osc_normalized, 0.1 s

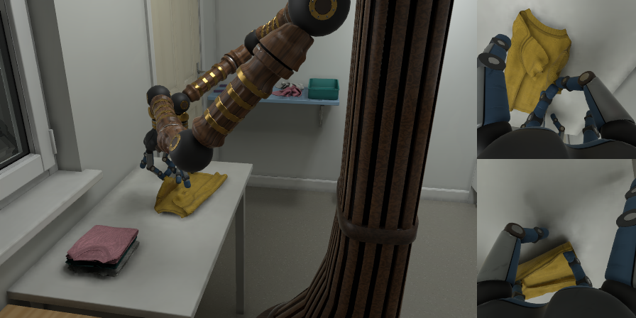R 597 -337 823, 0 0 -100, -98 -18 0, 50, tips 0 -35 179, 146 0 158, 0 35 179, -146 0 157. L 590 -110 902, 0 0 -100, 50 87 0, 0, tips 0 12 174, 116 0 177, 1 -7 172, -127 0 173. Base. Camera 85 1178 1521, 17 -91 -38, -98 -18 -1

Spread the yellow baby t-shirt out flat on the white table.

[0.000, 0.001, 0.005, 0.000, 0.000, 0.000, 0.56, 0.000, 0.025, 0.000, 0.000, 0.000, 0.000, 0.000, -0.019, 0.000, 0.000, 0.000, 0.000, 0.000, 0.000, 0.000, 0.000, 0.000, 0.000, 1.00, 0.000, 0.000, 0.000, 0.000, 0.000, 0.000, 0.000, 0.000, 0.000, 0.000, 0.000, 0.000, 0.000, 0.000, 0.000]
